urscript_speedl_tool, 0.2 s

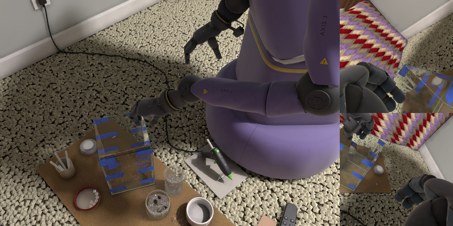R 110 556 714, 10 100 0, -100 10 -2, 83, tips 17 -11 104, 26 92 107, 7 92 107. L -69 640 517, -17 98 -1, 98 17 -7, 25, tips 16 -20 106, 26 -61 107, 7 -61 107. Camera 942, 0 76 65, 100 0 0

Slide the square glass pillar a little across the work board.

speedl(in_tool([0.000, 0.000, 0.000, 0.00, 0.00, 0.00]), a=5) # right
rq_move(0) # right
set_thumb([0.000, 0.000, 0.000]) # right
set_index([0.000, 0.000, 0.000]) # right
set_middle([0.000, 0.000, 0.000]) # right
speedl(in_tool([0.014, 0.020, 0.041, -0.09, -0.07, -0.70]), a=5) # left
rq_move(176) # left
set_thumb([0.000, 0.000, 0.000]) # left
set_index([0.000, 0.000, 0.000]) # left
set_middle([0.000, 0.000, 0.000]) # left
